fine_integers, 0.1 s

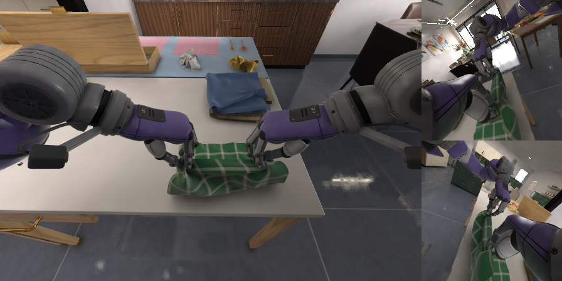R 358 -106 970, -2 15 -99, 30 94 14, 0, tips 12 57 117, 22 49 123, 5 61 128, -12 49 122. L 357 54 970, -3 -15 -99, -29 95 -14, 0, tips 16 -39 124, 22 -54 127, 1 -51 126, -12 -47 122. Base. Head 0 50. Camera 181 0 1247, 64 0 -77, 0 -100 0
35765,-10600,96963,-4617,-30523,-2323,0,1172,5686,11717,2184,4869,12342,493,6123,12785,-1219,4865,12190,35714,5442,96950,4472,-30510,2261,0,1597,-3945,12384,2157,-5398,12672,139,-5096,12629,-1238,-4725,12197,0,0,0,-15,8721

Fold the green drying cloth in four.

33694,-10729,95361,-3687,-30309,-1932,0,1922,7338,10649,1984,3453,11563,504,4328,11960,-1219,4858,12191,33643,5578,95249,3544,-30291,1870,0,2035,-7540,10388,1830,-2584,11271,506,-3860,11866,-1240,-4732,12202,-2,22,0,4,8694
